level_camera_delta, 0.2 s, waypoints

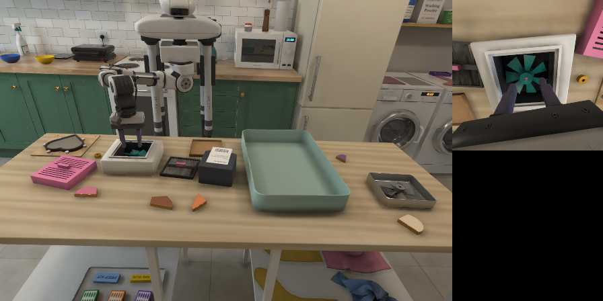R -341 484 876, 0 100 1, -99 0 -16, 46. Base. Camera 567, 2 50 87, 100 -3 0

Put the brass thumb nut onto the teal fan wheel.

R463471508500509500495 B500500500
